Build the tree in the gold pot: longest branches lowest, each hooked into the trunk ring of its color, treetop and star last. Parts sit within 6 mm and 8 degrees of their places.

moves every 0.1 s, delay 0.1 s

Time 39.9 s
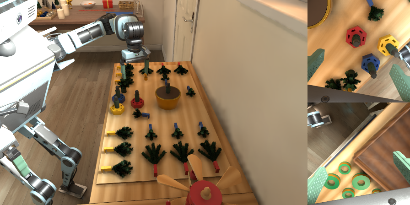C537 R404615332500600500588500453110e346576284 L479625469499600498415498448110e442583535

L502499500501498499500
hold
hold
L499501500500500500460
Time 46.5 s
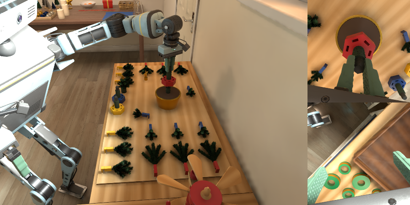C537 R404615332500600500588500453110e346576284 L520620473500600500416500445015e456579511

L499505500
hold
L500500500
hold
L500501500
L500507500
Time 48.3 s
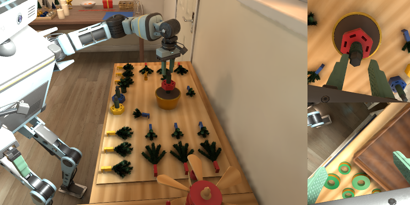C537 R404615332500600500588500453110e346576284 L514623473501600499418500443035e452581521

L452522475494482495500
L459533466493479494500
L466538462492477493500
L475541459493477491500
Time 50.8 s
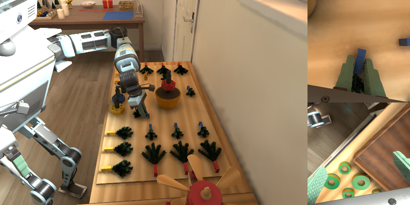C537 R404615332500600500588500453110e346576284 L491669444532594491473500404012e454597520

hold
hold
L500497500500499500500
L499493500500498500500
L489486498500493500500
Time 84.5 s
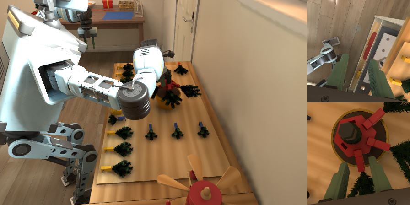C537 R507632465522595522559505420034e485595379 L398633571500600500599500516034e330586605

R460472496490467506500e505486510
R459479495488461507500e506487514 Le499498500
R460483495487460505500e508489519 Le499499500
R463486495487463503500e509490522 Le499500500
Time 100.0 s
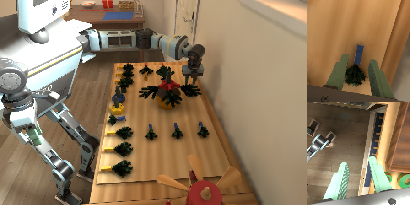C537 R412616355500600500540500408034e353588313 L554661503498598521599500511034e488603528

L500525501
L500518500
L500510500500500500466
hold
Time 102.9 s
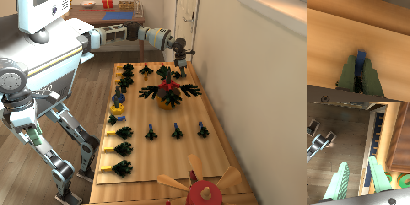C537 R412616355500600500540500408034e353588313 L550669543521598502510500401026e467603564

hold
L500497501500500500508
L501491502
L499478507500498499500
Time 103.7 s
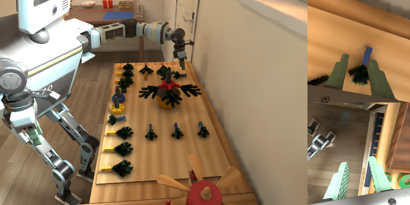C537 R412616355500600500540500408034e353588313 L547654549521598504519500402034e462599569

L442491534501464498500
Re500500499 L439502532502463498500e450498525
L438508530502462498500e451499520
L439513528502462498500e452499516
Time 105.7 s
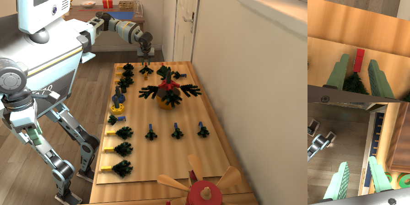C537 R412616355500600500540500408034e353588313 L488668580498595532600500506034e420596589

L500504500
hold
hold
hold
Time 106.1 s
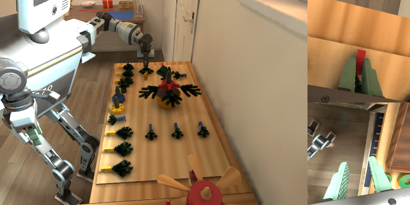C537 R412616355500600500540500408034e353588313 L488669580498595533600500506011e420596589

hold
L500499500
L500494500
L500486499500501500500
L498469496500504500500
L495452491500509500500e486498501
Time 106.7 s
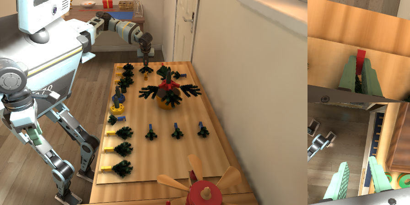C537 R412616355500600500540500408034e353588313 L488666580498595533600500506011e420595589

L494444480500517500500e486499501
L494445467500525500500e492498500
L497453455500530501500e503491499
L501462445500532501500e513486499
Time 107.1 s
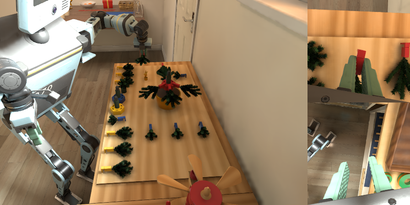C537 R412616355500600500540500408034e353588313 L485641569509594532597499476011e415593589

L505472439500533501500e526489497
L508479435499533501500
L512485433499533501500
L514489432499532500500
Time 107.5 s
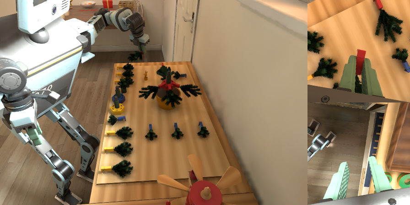C537 R412616355500600500540500408034e353588313 L487629543522594525575500433011e430591586

L516492432499532500500
L518495433499532500500
L520498434499533500500
L522501435500533500500
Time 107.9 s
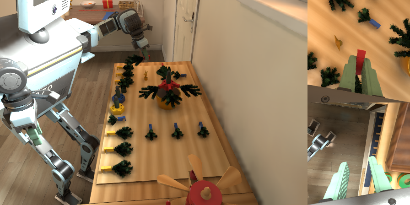C537 R412616355500600500540500408034e353587313 L493626513530595511535500406011e455595575

L525503437500534500500e546507465
L527505440499536500500
L528508449499535499500
L527512462499531499500
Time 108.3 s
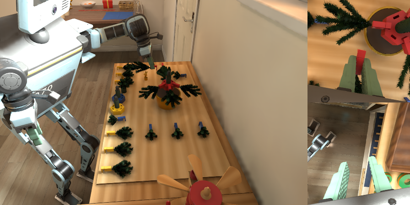C537 R412616355500600500540500408034e353588313 L504627486532595495483500402011e472599559

L519511479499522500500
L511508493499512500500
L504505500
hold
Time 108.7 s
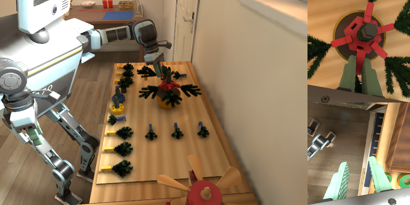C537 R412616355500600500540500408034e353588313 L511631478529595485456500410011e474601557

hold
hold
L501502499502500500500
L502503498
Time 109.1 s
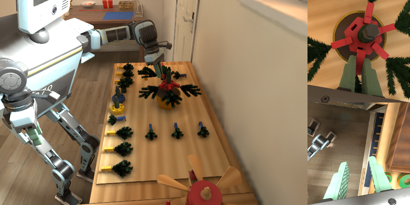C537 R412616355500600500540500408034e353588313 L511632478529595486456501410011e474601556

L501504498502500500500
L500504500
L500506501
L500507501
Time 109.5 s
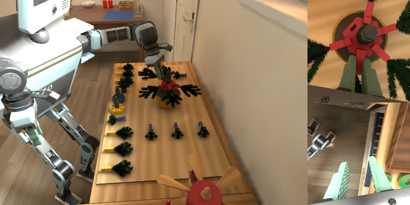C537 R412616355500600500540500408034e353588313 L511634477529595488456502410011e475601555

L500505500
hold
hold
hold
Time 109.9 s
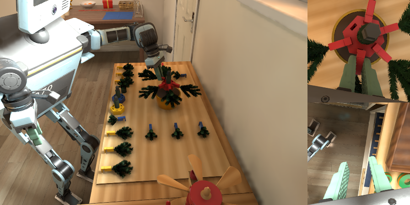C537 R412616355500600500540500408034e353588313 L511635477529595488456502410011e475602556

L500506500
L500512500
L500510500
L500505501500500500513
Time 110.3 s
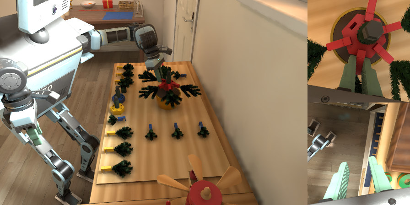C537 R412616355500600500540500408034e353588313 L511639477529595488456502410011e474603556

hold
hold
hold
L500499500500500500510
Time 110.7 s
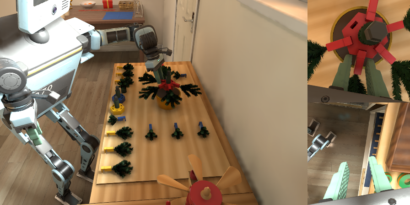C537 R412616355500600500540500408034e353588313 L511639478529595488456502410024e474603556

L499494500
L497486503500499500500
L494471513500495500500
L492459526500490500500
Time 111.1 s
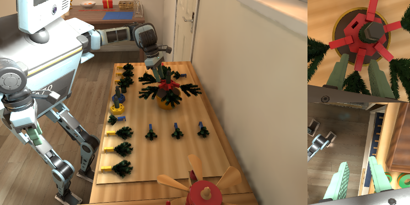C537 R412616355500600500540500408034e353588313 L510632480530595489459502409034e473601557

L495465546500479501500
L500481563500468502500
L504496572500463502500
L505506572500463502500
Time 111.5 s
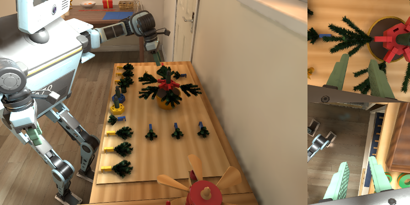C537 R412616355500600500540500408034e353588313 L510623504530595501499501400034e462597569

L506513572500464502500
L506517570500464502500
L506521568500464502500
L507524568499464502500e476497513
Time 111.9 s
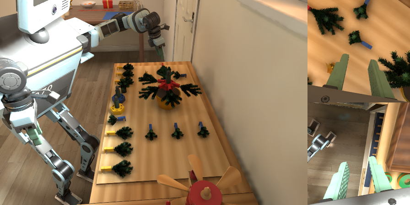C537 R412616355500600500540500408034e353588313 L513630535523596514551501414034e447594579

L507526567499463501500e481500509
L507527564499462501500
L507530561499461501500
L506533556498461500500
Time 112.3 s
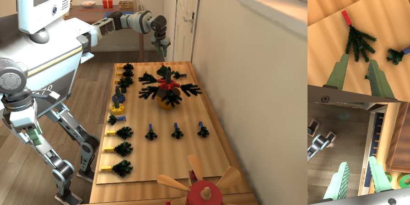C537 R412616355500600500540500408034e353588313 L516642563509597521590501456034e441593582

L505534546498462499500
L504533534499465499500
L502527519500477500500
L501517506500490500500
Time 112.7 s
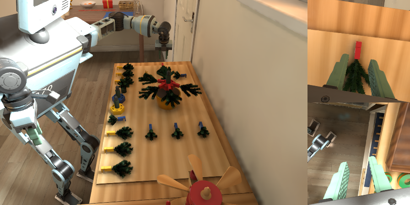C537 R412616355500600500540500408034e353588313 L518656579499598521600500503034e444594581

L500508500
L500502499500499500500
hold
hold
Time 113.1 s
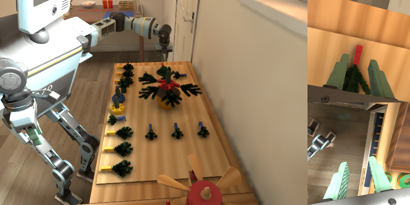C537 R412616355500600500540500408034e353588313 L518657579498598521600500507034e444595581

hold
hold
L500508500
L500516500
L499523500
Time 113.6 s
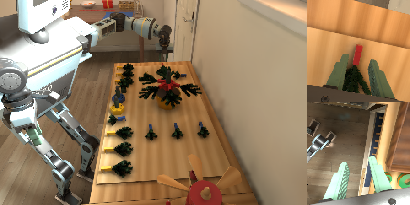C537 R412616355500600500540500408034e353588313 L518661579498598521600500507034e445595581

L499525500
L499518500
L499510500500499500466
hold
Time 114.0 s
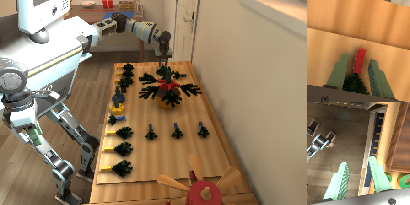C537 R412616355500600500540500408034e353588313 L518669579498598521600500507027e446596580

L500501500
hold
L500499500
L500494500500501500500
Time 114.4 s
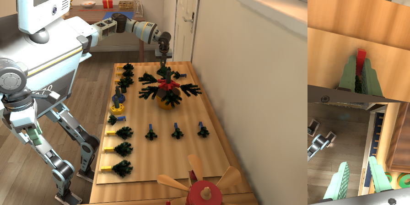C537 R412616355500600500540500408034e353588313 L518669579498598521600500508011e446596580

L501486499500504499500
L502470495499515499500
L503456489499527500500e489498506
L505454480500537501500
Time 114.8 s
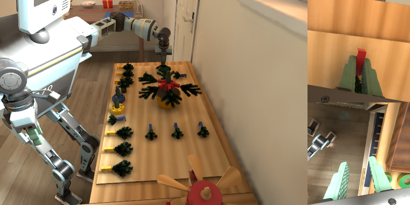C537 R412616355500600500540500408034e353588313 L518657576503598520599500485011e442594582

L507459472500544500500
L508466466500546500500
L508469462500547500500
L508473458500548500500
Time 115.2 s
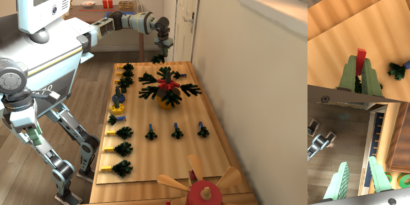C537 R412616355500600500540500408034e353588313 L521641562516598514568500427011e442593582

L508475455500548501500
L508478453500548501500
L508480452499547500500
L508481451499548500500
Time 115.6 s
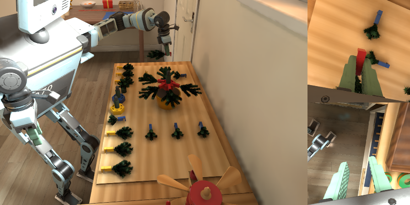C537 R412616355500600500540500408034e353588313 L524631542521598501503500400011e448594579

L507483451500547500500
L507486450500547500500
L506487450500548500500e531503479
L506488451500548501500e532502476
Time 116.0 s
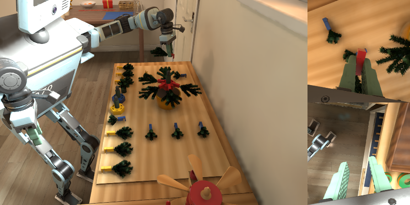C537 R412616355500600500540500408034e353588313 L526625523518598489444500417011e457596574

L505490451500548501500e532501472
L505493453499548500500e531501470
L505494454499549500500e529500468
L504498457500549500500
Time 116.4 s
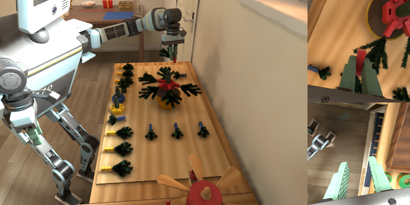C537 R412616355500600500540500408034e353588313 L528620500503598479401500485011e473597557

L504501459500548500500
L503505463500549500500
L503510468500549499500e519499466
L502518475500545499500e514497473
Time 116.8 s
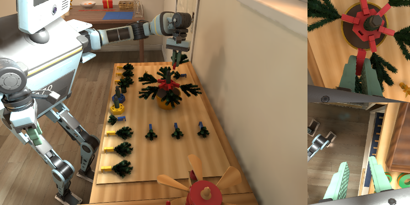C537 R412616355500600500540500408034e353587313 L529622484489598483416500555011e483597541

L501523483500539500500e509502480
L500522492500525500500e504506490
L500516498499511500500e501505498
L500508501
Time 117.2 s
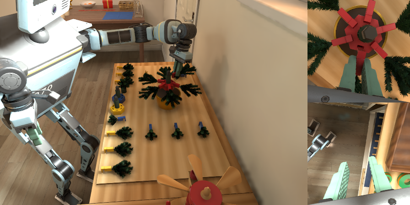C537 R412616355500600500540500408034e353587313 L530631479483598488444500583011e485598536

L500503501500500500500
hold
hold
L499501498501501498500
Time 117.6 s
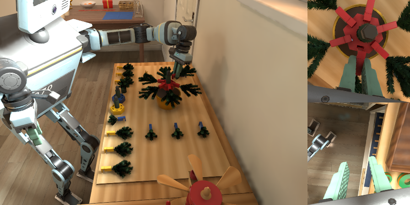C537 R412616355500600500540500408034e353587313 L530632479483598488444500583011e485598536

L498503497502501496500
L499504498
L500504500
L500506501
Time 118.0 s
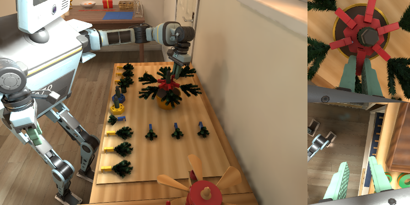C537 R412616355500600500540500408034e353587313 L529633478486599490445501583011e485599537

L500507500
L500504500
hold
hold
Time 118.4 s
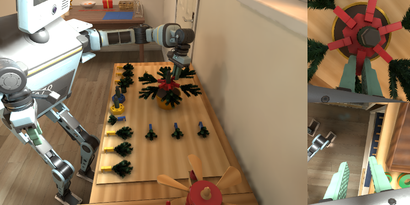C537 R412616355500600500540500408034e353587313 L529635478486599490445501583011e485600537

L500506500
L500512500
L500511500
L500506500500500500513
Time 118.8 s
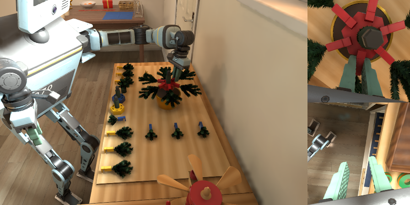C537 R412616355500600500540500408034e353587313 L529639478486599490445501583011e485601537

hold
hold
hold
hold
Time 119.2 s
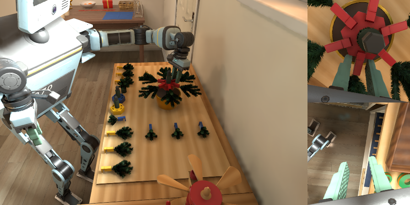C537 R412616355500600500540500408034e353587313 L529639478486599490445501583024e484601537

hold
hold
R500497500 L500496500
R500491500e505502500 L500490500e500496498
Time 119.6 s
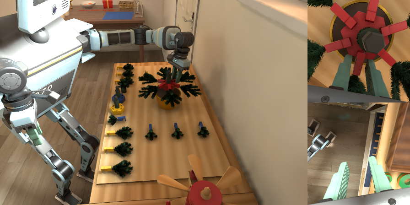C537 R412616355500600500540500408034e353587313 L529639478486599490445501583024e484601537

R500484500e507500501 L500483499e499491497
R500478500500500499500e506493502 L501477499500500499500e499485497
R499475500e507490502 L500475500e499484497
R499479501e506490502 L500478500e499485497
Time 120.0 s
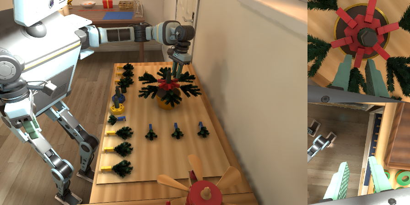C537 R412606355501600500540499408034e356585313 L529629478487599490445501583024e484595536

R500483501e503488502 L500482500e498486498
R500483500e501486502 L500483500e497484499
R500481500499500500500e500482502 L500481500499500500500e497482499
R500480500e499480502 L500479500e497481498
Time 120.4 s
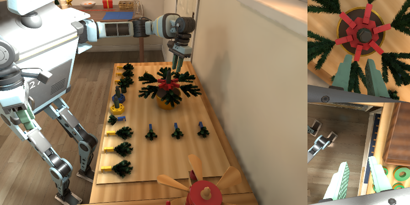C537 R412598355501600499540499408034e357579314 L529620478487599490445502583024e483588535

R500479500e497479503 L500479500e497479497
R500478500e496478503 L500478500e497477497
R500478500e496478503 L500478500500500499500e496476497
R500478500e496478504 L500479500e496476497
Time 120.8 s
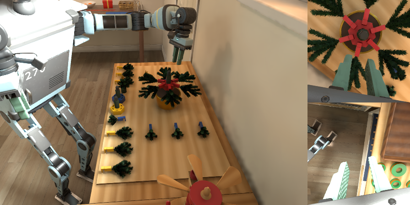C537 R412588355501600499540499408034e356569316 L529611478488599489445502583024e482579534

R500480500e495479504 L500480500e495476495
R500483500e494480505 L500484500501500501500e494477494
R501488500e492481505 L500489500e494478494
R501495499501500501500e495489504 L500497499501500501500e495487495
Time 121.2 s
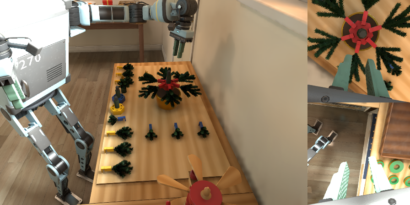C537 R412580355501600499540499408034e354560318 L529603478487599490445502583024e479568532

R501501499 L500503500e498498497
L500505500
hold
hold
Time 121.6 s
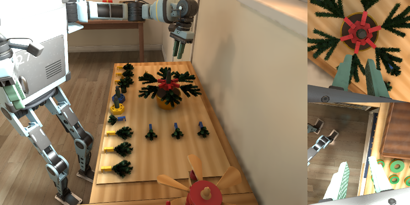C537 R412581355500600500540500408034e353560318 L529605478486599490445500583024e479568531

hold
L495500499500500500518
L487503496500499500500
L472510491500496499500
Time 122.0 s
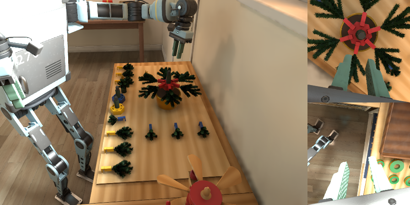C537 R412581355500600500540500408034e353560318 L527605478487599490444500583040e478569533

L457516487501493498500
L446521484502490498500
L441523482503487498500
L440524481503486498500
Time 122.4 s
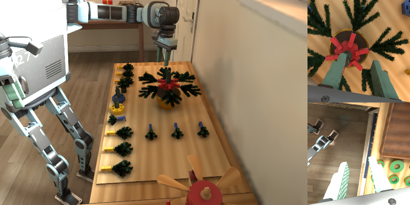C537 R412581355500600500540500408034e353560318 L505614472492599492433500574042e474575542

L440525481503486498500
L440525482503486498500
L439526482503487498500
L440526481503487498500
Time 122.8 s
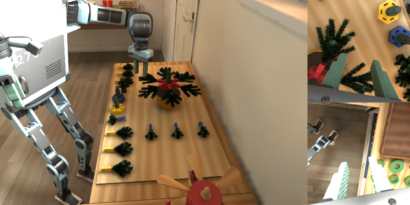C537 R412581355500600500540500408034e353560318 L480625464497600496419500559042e473581542

L441528482503487499500
L447527484502489499500
L455526486502492499500
L472520491
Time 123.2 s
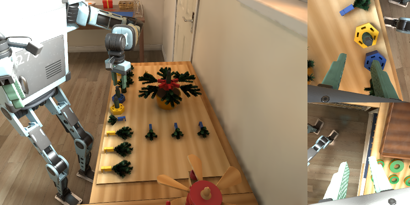C537 R412581355500600500540500408034e353560318 L457637458500600500411500546042e473592532

L488514496
L497507499
hold
hold
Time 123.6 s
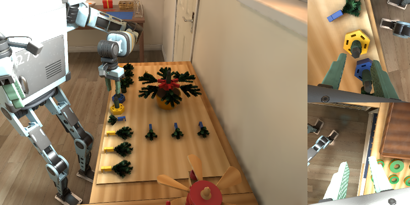C537 R412581355500600500540500408034e353560318 L453641457500600500411500545042e472594531

hold
hold
hold
hold
L501500500
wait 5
L500501501
Le501497500
